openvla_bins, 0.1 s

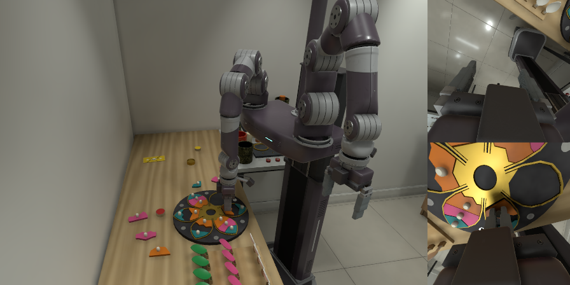R 57 263 1109, 0 89 45, 1 -45 89, 12. L 351 163 738, 0 89 45, -42 -41 81, 94. Base. Camera 1574, 0 -89 -45

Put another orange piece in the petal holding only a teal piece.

127 129 128 128 128 128 21 128 128 128 128 128 128 255 128 128 128
